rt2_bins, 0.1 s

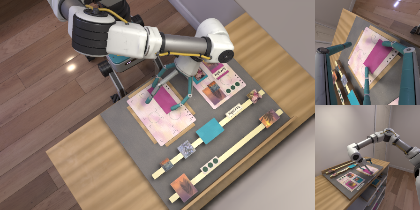R 574 -91 54, 8 -69 -72, -7 71 -70, 110, tips 0 -63 200, 54 28 199, -55 28 199. Base. Camera 860 -271 997, -27 16 -95, 52 85 0

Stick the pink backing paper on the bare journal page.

0 128 128 128 128 128 128 84 128 128 128 128 128 128 128 128 128 128 128 128
